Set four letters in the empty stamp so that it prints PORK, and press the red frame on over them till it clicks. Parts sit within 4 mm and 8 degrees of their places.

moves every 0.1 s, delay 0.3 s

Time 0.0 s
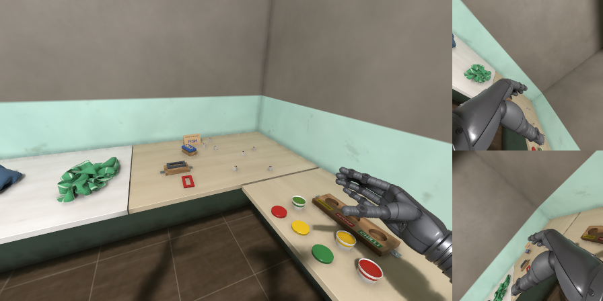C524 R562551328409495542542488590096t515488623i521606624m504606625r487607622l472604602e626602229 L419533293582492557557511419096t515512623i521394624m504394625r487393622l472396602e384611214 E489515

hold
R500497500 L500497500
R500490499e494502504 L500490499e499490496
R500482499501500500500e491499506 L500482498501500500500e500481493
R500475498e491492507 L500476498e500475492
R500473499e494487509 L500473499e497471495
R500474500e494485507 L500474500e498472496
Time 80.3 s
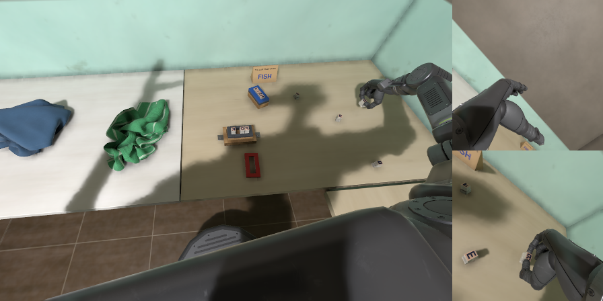C559 R641634390500600500494500600005t518532606i518560608m506543564r490541557l479541552e618576295 L412525315579492561561511422096t515512623i521394624m504394625r487393622l472396602e382599226 E486557

R475473494e518482481
R463469490
R453474487500499500500
R448483486
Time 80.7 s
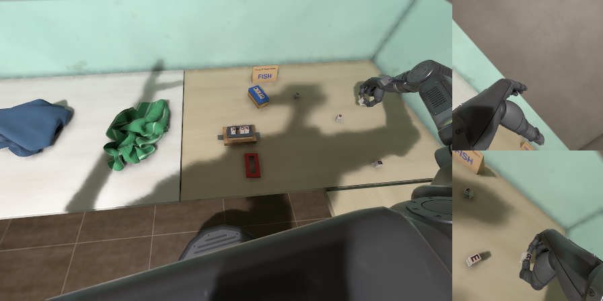C559 R636628389500600500494500600005t518532606i518560608m506544563r490542556l478542551e622572290 L412525315579492561561511422096t515512623i521394624m504394625r487393622l472396602e382599226 E486557

R444492485
R444497485500499501500
R444499486
R444499486
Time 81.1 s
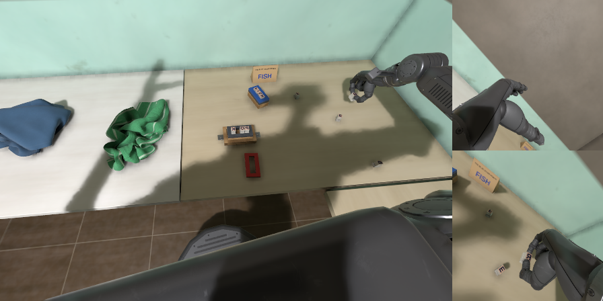C559 R616621384501600500493500600005t518532606i518560608m506544563r490542556l478542551e628563283 L412524315579492561561511422096t515512623i521394624m504394625r487393622l472396602e382599226 E486557

R444499486
R444499485500499501500
R444499485
R445499486500499500500
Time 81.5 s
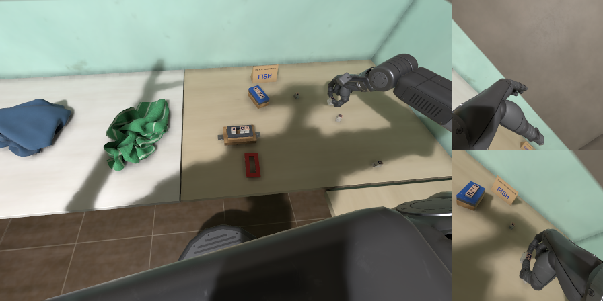C559 R593620378500600501492499600005t518532606i518560608m506544563r490542556l478542551e628564283 L412524315579492561561511422096t515512623i521394624m504394625r487393622l472396602e382599226 E486557

R445499486
R445500486500499500500
R445500486
R446499486
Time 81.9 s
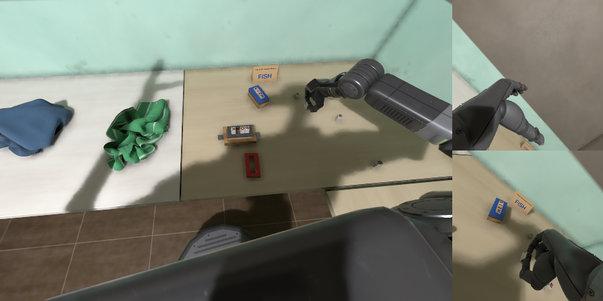C559 R571620372500600501491499600005t518532606i518560608m506544563r490542556l478542551e624573287 L412524315579492561561511422096t515512623i521394624m504394625r487393622l472396602e382599226 E486557

R444499485500499500500
R445499486e468524522
R445500486500499500500
R445501486
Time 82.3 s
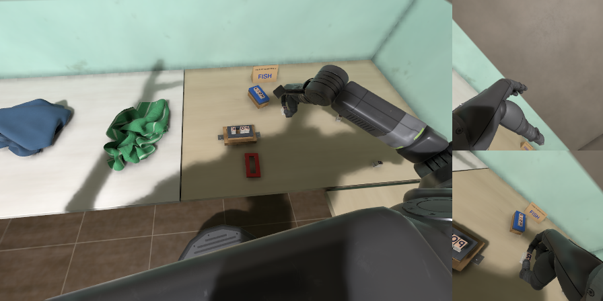C559 R548620366500600501490499599005t518532606i518560608m506544563r490542556l478542551e614585295 L412524315579492561561511422096t515512623i521394624m504394625r487393622l472396602e382599226 E486557

R445505485
R448508486500499500500
R458513488
R476516493
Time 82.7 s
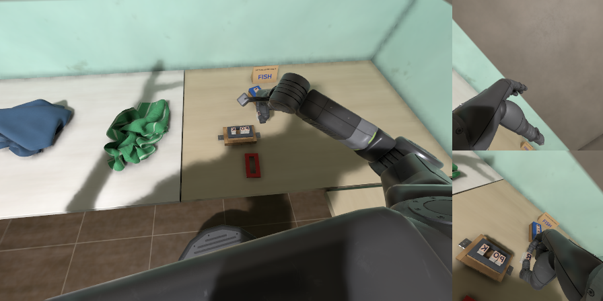C559 R526622360500600502489498599005t518532606i518560608m506544563r490542556l478542551e598595303 L412525315579492561561511422096t515512623i521394624m504394625r487393622l472396602e382600226 E486557

R491515497
R498510499
R500504499
R500501500
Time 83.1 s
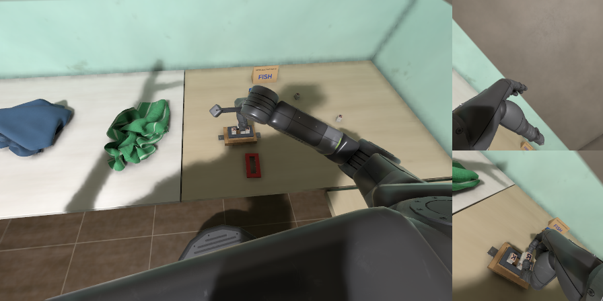C559 R514627357501600501488499599005t518532606i518560608m506544563r490542556l478542551e589601305 L412525315579492561561511422096t515512623i521394624m504394625r487393622l472396602e383600226 E486557

hold
hold
hold
hold
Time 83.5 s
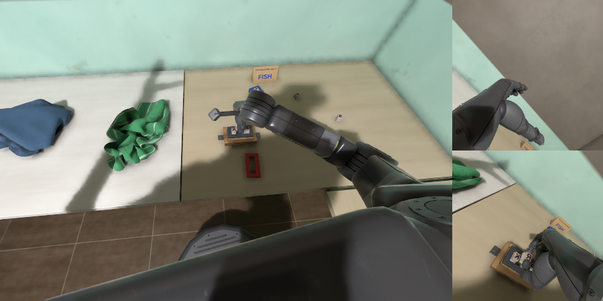C559 R514629357500600501488499599005t518532606i518560608m506544563r490542556l478542551e588602305 L412525315579492561561511422096t515512623i521394624m504394625r487393622l472396602e383600226 E486557

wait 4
R502500500
hold
hold
hold
R502504500
R502508500501500501500
R502510500
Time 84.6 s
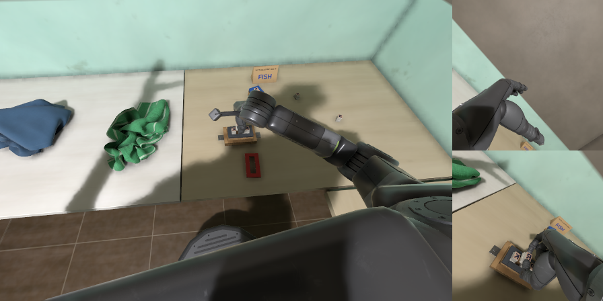C559 R514629357500600501488499599005t518532606i518560608m506544563r490542556l478542551e588601304 L412525315579492561561511422096t515512623i521394624m504394625r487393622l472396602e383600226 E486557

R501509500
R501508501
R501508500
hold
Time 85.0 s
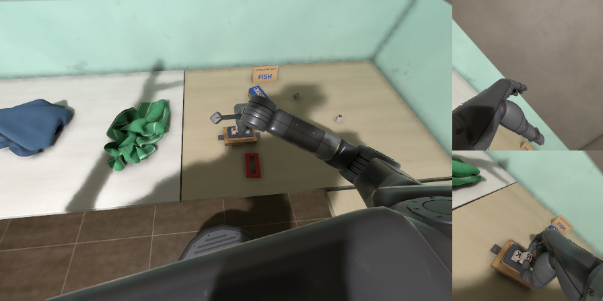C559 R514632357499600502488498599005t518532606i518560608m506544563r490542556l478542551e589603303 L412525315579492561561511422096t515512623i521394624m504394625r487393622l472396602e383600226 E486557

hold
R500500500
hold
hold
